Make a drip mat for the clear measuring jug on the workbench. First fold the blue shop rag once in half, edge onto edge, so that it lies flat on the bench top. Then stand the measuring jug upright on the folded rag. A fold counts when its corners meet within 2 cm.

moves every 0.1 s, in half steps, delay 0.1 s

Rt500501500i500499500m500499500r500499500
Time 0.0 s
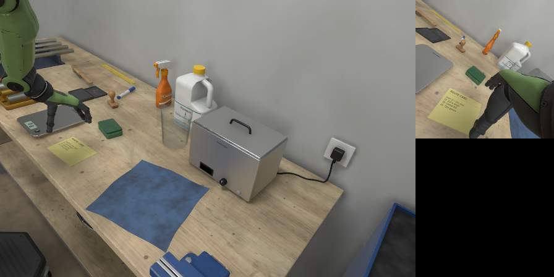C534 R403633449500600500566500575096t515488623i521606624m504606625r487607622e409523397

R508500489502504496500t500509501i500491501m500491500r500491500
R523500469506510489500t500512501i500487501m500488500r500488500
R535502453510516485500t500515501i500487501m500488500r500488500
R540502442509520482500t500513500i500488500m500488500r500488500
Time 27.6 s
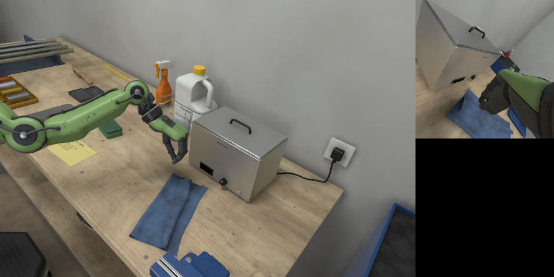C534 R495637421510599487596487476000t515542624i522551626m504549625r488551622e403612400

R499542502e500542500
R500540500e500540500
R500540500e500540500
R500540500e502540501
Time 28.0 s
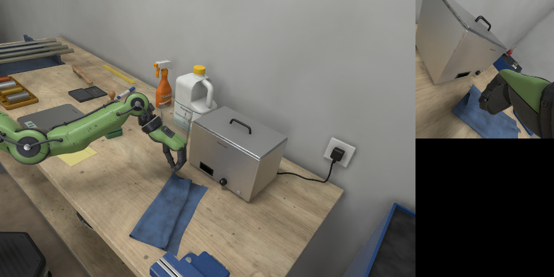C534 R495645422510599487596487476000t515542624i522551626m504549625r488551622e403621400

R500540500e502540501
R500536500e502540501
R500528500e504538502
R500514500
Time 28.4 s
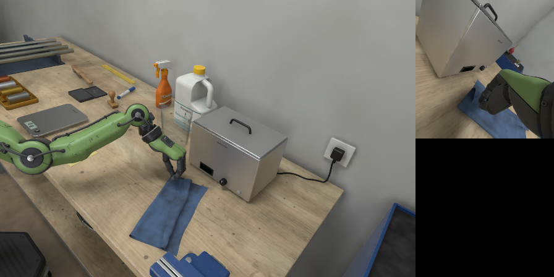C534 R495654422510599487596487476000t515542624i522551626m504549625r488551622e403629400

hold
hold
hold
R499502502
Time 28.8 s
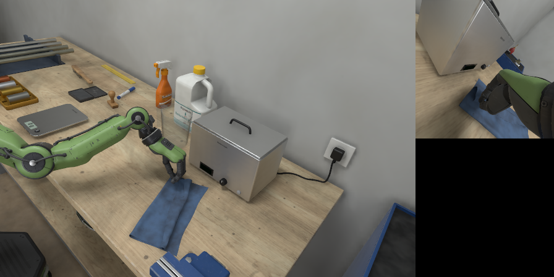C534 R495655421510599487596487476000t515542624i522551626m504549625r488551622e404632400

hold
R497514505501500498500
R496530507503500495500
R496534507503500495500
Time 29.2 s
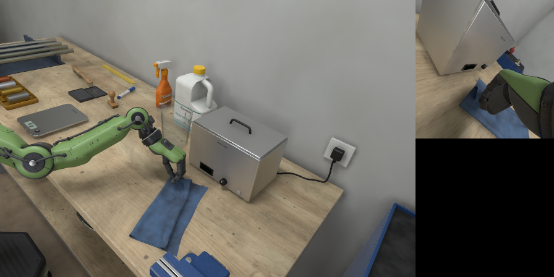C534 R495656422510599487596487476000t515542624i522551626m504549625r488551622e403632400

R500522504
R499510502501500498500t501505499i499497499m500497500r500496500
Rt501511496i499493497m500495498
Rt502517494i499489496m501494498
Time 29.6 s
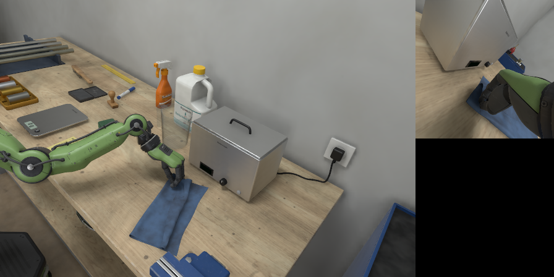C534 R494661423513599488596485476000t515542624i521551626m504549625r488550622e402635398

Rm501495497
Ri498490496
R503500499t501507497i498496498m500502499r499506501
R504502497t501488501i500512501m499514501r499515501
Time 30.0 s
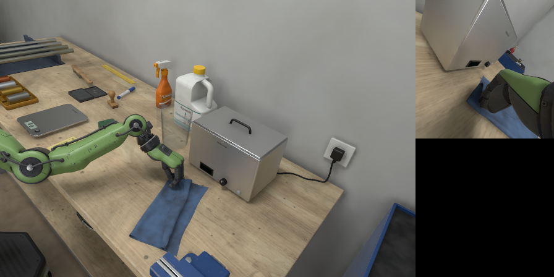C534 R494661423513598488596485476000t515544623i522551626m504547625r488547622e401635398

R505502498499500502500t501475501i501526500m499527501r498532502
R505502498499500506500t501472502i501525500m500527501r500523500
R505504498500500509500t500472500i499517499m501517499r502512498
R505508498500500509500t500478499m501508499r502506498
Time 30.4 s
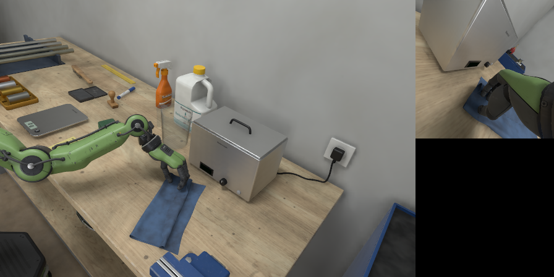C534 R495661422512599488596486476031t515527624i522573626m503573626r486575624e402634399

R505510498499500506500t500482499
R505508498500500504500t500487499
Rt501490500i500499500
R503506499501500503500t501506501i500496500m500498500r500494500
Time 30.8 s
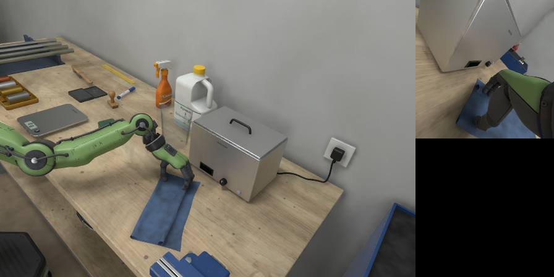C534 R497661422507599488597491476058t514507623i521580626m504580625r488580622e404631402

R504506497501500503500t501517500i500492499m500496499
R504506497t502522499i500491498m500495499
R506504497499500502500i500493499m500495499r500496500
Rt501507500m500495500r500495500
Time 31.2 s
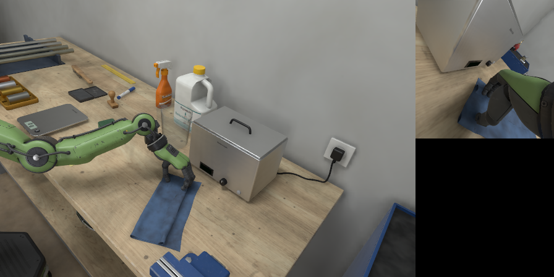C534 R497661422505599489597493476040t515519623i521572624m504577624r488575622e405630404

R505502498502500501500t500492502i500507501m500502501r499500500
R504504497t499484502i500511501m500507501r500509500
R504504497t499483501r500509500
R504506497499500502500t500486500
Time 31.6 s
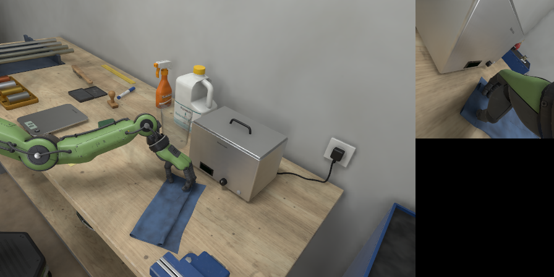C534 R499661422504599489597494476041t515521624i521576625m504577625r487575622e405628405

Rt501489500
R503506499
R500506500500500500500t501496500
Rt501498500
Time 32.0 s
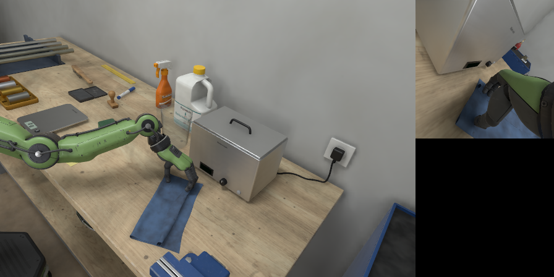C534 R499661421503599489597495476057t514508624i521580625m504580625r488580622e406627405

Rt501500500
Rt502501500
Rt502497500i500505500m500505500r500505500
R503506499500500500500t502488500i500513500m500513500r500513500
R505506498501500503500t503477498i500520500m500520500r500517500
R505508498t503472494i500520499m500520500r500517500
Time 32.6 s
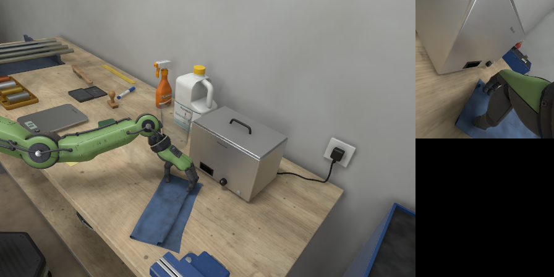C534 R499661421503599490597495476061t514508624i521583625m504584625r488584622e406627405

R505506498
R505502498502500501500r500508500
R505498498t500498499
R505498498t499506503
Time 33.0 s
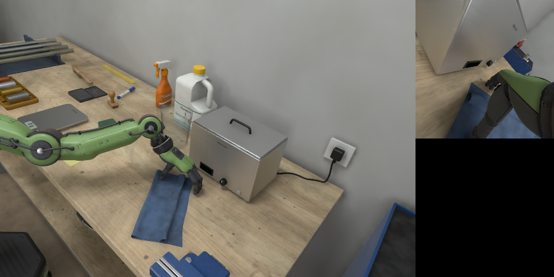C534 R501663421501600490597497476096t517479619i521606624m504606625r488603622e407625407

R505500498t498509504
R506500497502500501500
R506500497t499505502
R507500499503500499500t499504502
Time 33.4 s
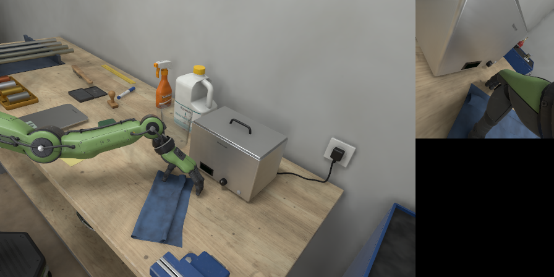C534 R502662420500600492597498476096t515485622i521606624m504606625r487607622e408623408

R507500499t500504501
R505502498
R506502497
R508500498503500499500
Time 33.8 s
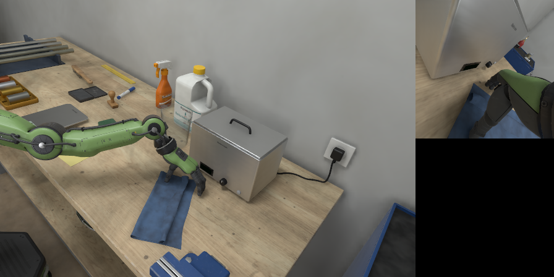C534 R503662420500600493597498476096t515488623i521606624m504606625r487607622e408621408

hold
R505502498
R505500498501500498500
R503500499
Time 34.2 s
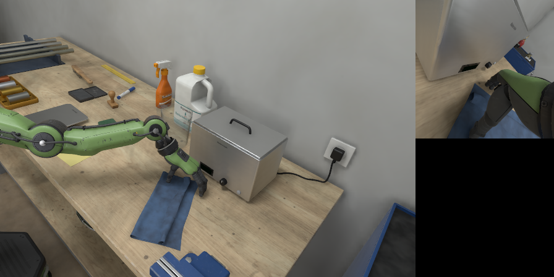C534 R504662420500600494597498476096t515488623i521606624m504606625r487607622e409619409

Rt500502500
R500502500t500502500
Rt501503500
Rt501503501
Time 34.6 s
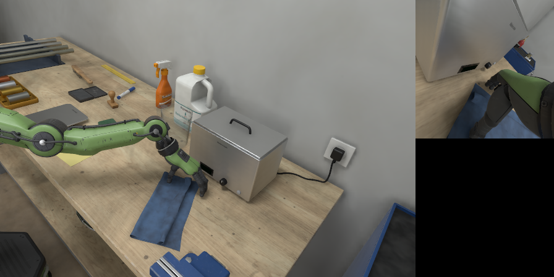C534 R505662420501600495597498476096t515489623i521606624m504606625r487607622e409619409

hold
hold
hold
hold
hold
hold
hold
hold
hold
hold
hold
Rt501501500
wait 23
R498480499497500496500t500512503i500490501m500494500r500494500
R494462494494500494500t499517502i500484501m500488500r500488500
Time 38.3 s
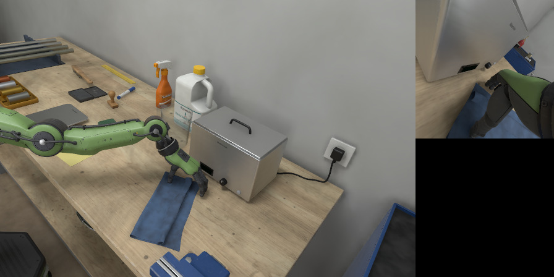C534 R505662420501600495597498476096t516491623i521605624m504606625r488606622e409619409

R484458483491502495500t499514501i500487501m500488500
R475468471488504498500i500488500m500488500r500490499
R468482462487506500500t500507499i500488500m500488500r500489500
R465494459484506500500t500509499i500490500m500488500r500488500
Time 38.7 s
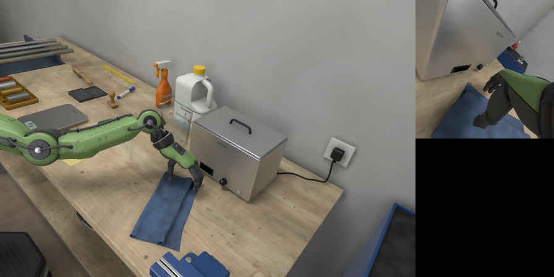C534 R501654415503599487596493474065t515508625i521586626m504590625r488592622e408623404

R464500458483506502500t500509500i500488500m500488500r500488500
R462498457483506502500t500510500i500488500m500488500r500488500
R464500458484506500500t500509500i500487500m500488500r500488500
R465508459484506500500t500510500i500488500m500488500r500488500
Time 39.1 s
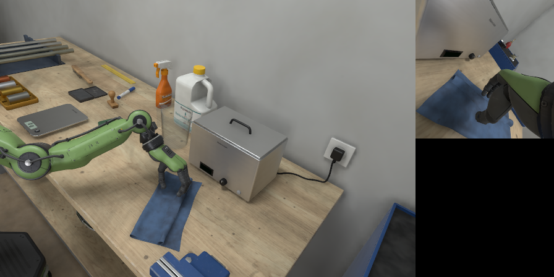C534 R494654406502597476595491471037t515520625i521570626m504574625r488576622e405628395

R472520467488504501500t500510500i500493500m500489500r500488500
R482528479491502500500t500509500i500496500m500494500r500494500
R490522490t500504500m500496500r500495500
Rt500501499i500498499
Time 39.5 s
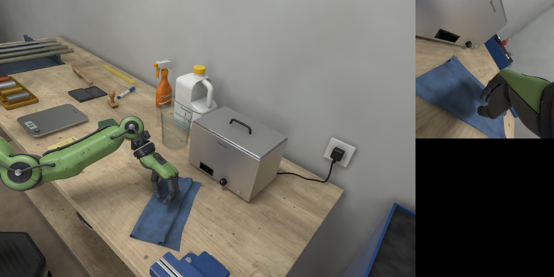C534 R489658400502595468595488470015t515531625i521561626m504562626r488563622e402632388

Rt500501500i500500499
hold
Rt500501500
R501510503501500503500
R501518503502500505500
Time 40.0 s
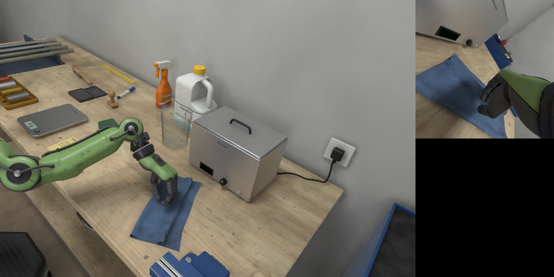C534 R489659400502595468595488470013t515533624i521560625m504560626r488561622e401633387

R499518502
R497512501
R498506499500500500500
hold
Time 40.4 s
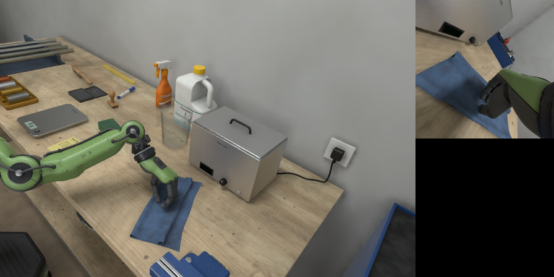C534 R488661400499595468595490469012t515534624i521561625m504560626r488561622e401633388

hold
Rt500494501i500505501m500505500r500505500
R503504499501500503500t501483501i500513501m500513500r500510500
R504504497t501471500i500520500m500521500r500516500
R506506497500500504500t502469499i500517500
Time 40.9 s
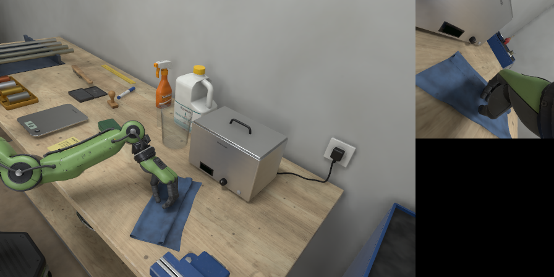C534 R489661400499595468595491469021t514530624i521566626m504566626r488566622e402633389

R506508497500500504500t503474498m500510500r500512500
R505508498t503483498
R505506498501500503500t503493500i500499500m500499500r500502500
R505504498t502510501i500495499m500496499r500494500
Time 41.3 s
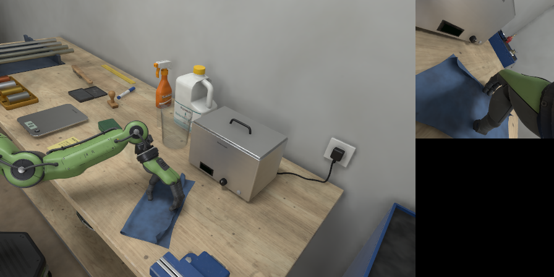C534 R490662399496595469595494469067t514501623i521582626m504583626r487582622e403632390

R505506498502500501500t502519501i500493499m500494499
R505506498t502523500i500492499m500495499
R506506497502500501500i500493499m500495499r500496500
R506506497i500494500m500495500r500494500
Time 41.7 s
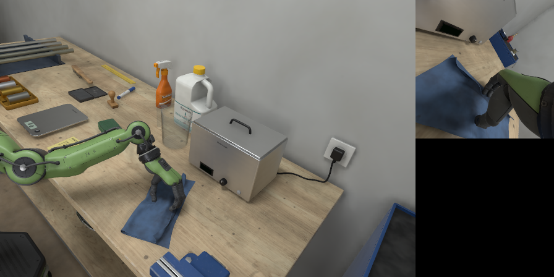C534 R491662399495595470595495469047t514514624i521575625m504578625r488577622e403631392

R506508497502500501500t501503500m500495500r500492500
R505508498t501500500m500495500r500493500
R505508498i500498500m500496500r500495499
R505508498501500503500t501499500r500496499
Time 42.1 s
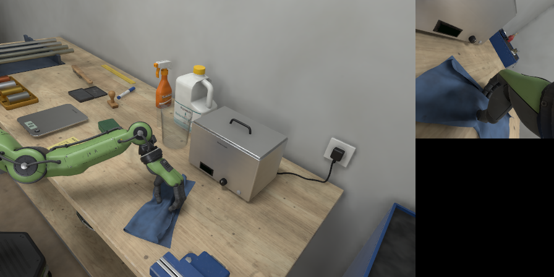C534 R492662399494595471595496469034t515522624i521569625m504571624r488568622e404630392

R505508498m500499501
Rr500498500
Rm500499500
R501508498i501501501
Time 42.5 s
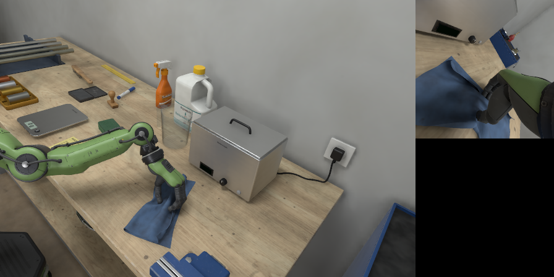C534 R493662399494596471595497469033t515520624i520567624m504568625r488564621e405629393

Rr500499500
hold
R500508500500500500500t500498501i500504502m500502501r500502501
R499506502500500496500t500489502i500515503m500513502r499515503
R499504502501500494500t500478501i500526502m500525501r500524502
R503506499501500498500t501476499i500529499m500527499r500528500
Rt502479498i500523497m500518498r501519499
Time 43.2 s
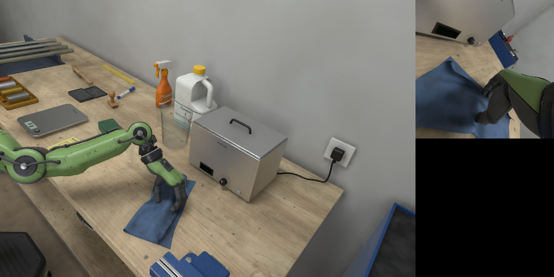C534 R493661399497596471595494469056t513511626i521581627m504582627r487578624e404630392

R503506499501500503500t503485497i500510498r500514498
Rt503491498i500502500m500503500r500507498
Rt503495499
hold
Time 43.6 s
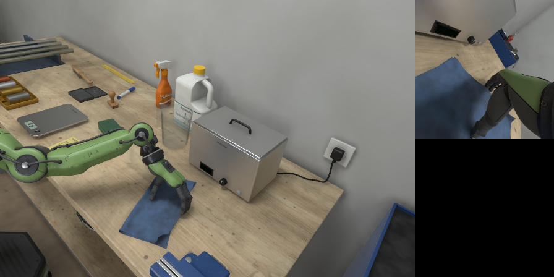C534 R493662399495596472595496469096t514489623i521601625m504600625r487600622e404629393

R500504500500500500500t502500501
R501504498t502502501
R501502498t502504501
R503502499500500500500t502505502
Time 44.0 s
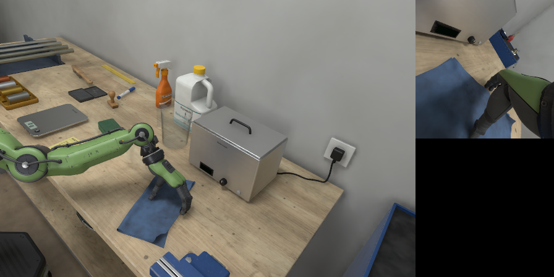C534 R494662399495596472595496469096t515487623i521601626m504601625r487601621e404629393

R504504497t502506502
R504504497t502506502
Rt502506502
Rt502507502
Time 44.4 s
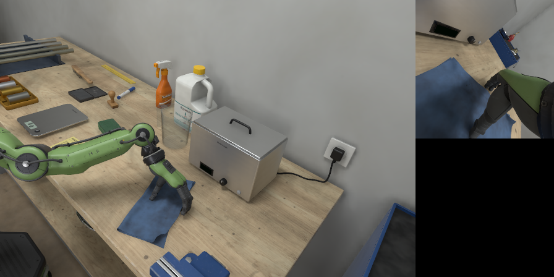C534 R494662398494596472595497469096t515489623i521601626m504601625r487601621e405628393

Rt502507501
hold
Rt502506501
hold
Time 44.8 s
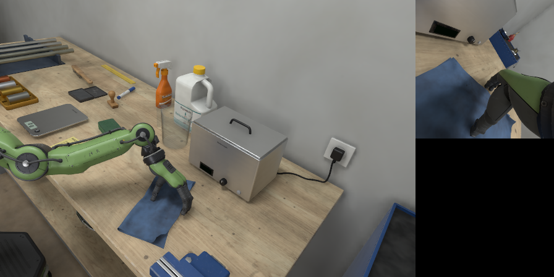C534 R494662398494596472595497469092t515493624i521601626m504601625r487601621e405628394

R500500500500500500500
R500482500504508497500
R498460499508516498500
R484452487509526500500t500499500
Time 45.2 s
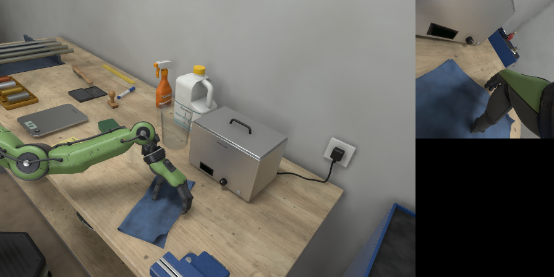C534 R494660398494596474594497466089t516497625i521601626m504601625r487601621e405628394

R469460474506532506500t499496500
R461476463504536509500
R460488460503538511500
R458494459501538512500t499499500
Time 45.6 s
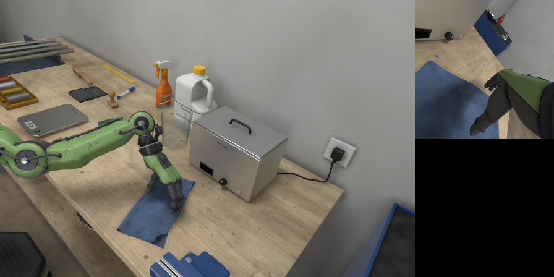C534 R488653393485597481584502445092t516494625i521601626m504601625r487601621e407624392

R457498458501538512500
R461506459499538511500
R468516458500538509500
R481530467500532504500
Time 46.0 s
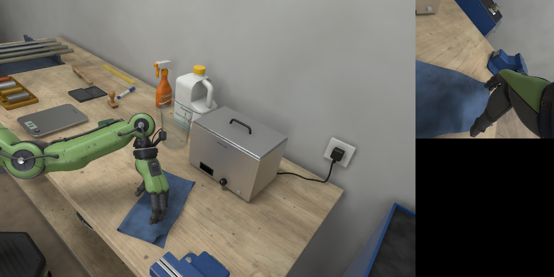C534 R479653385473596487565508424093t515493625i521601626m504601625r487601621e407622389

R496540478503522499500
R511534479503512495500
R524516472502504492500
R531504464503502490500
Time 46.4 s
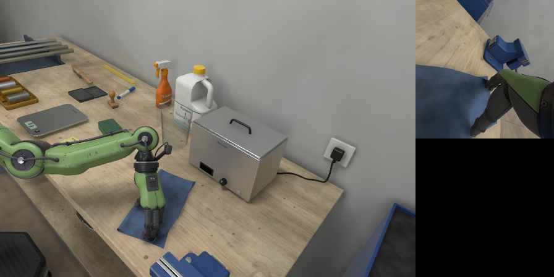C534 R479660380472596493553509416093t515493625i521601626m504601625r487601621e407622389

R532502462504500488500
R532500465502500488500
R532500465502500488500
R522486476503500490500
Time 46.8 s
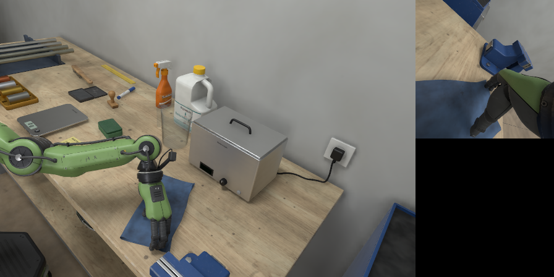C534 R486660372480598495554507416093t515493625i521600626m504601625r487601621e408618388

R510468490
R498454504
R491450513
R492464511
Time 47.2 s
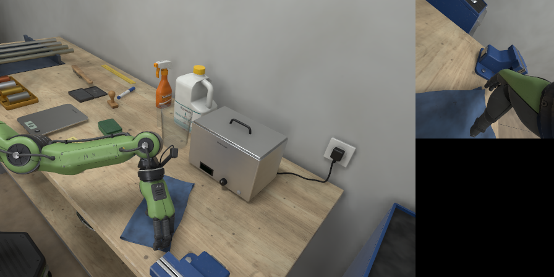C534 R488654371483599496554506416093t515493625i521600626m504601625r487601621e409615386

R494484506
hold
hold
hold
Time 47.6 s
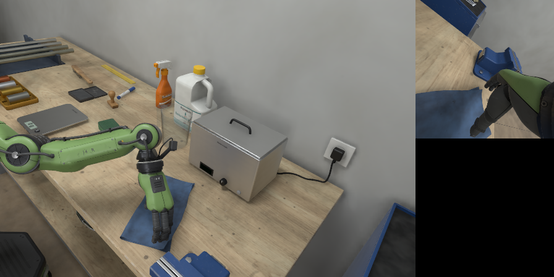C534 R487650372483598496554506416093t515493625i521600626m504601625r487601621e409615386

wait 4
R501520498499500502500
R502540496
R502546496
R502536496
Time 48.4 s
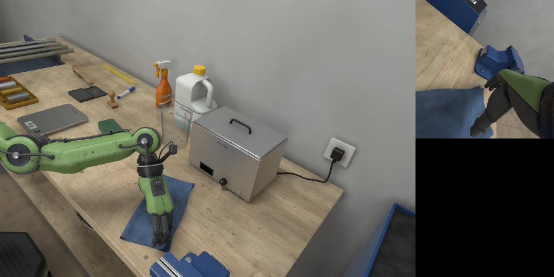C534 R487654372482598496554506416093t515493625i521600626m504601625r487601621e409616387

R500524496
R499516497
R498510499500500500500
R500508500
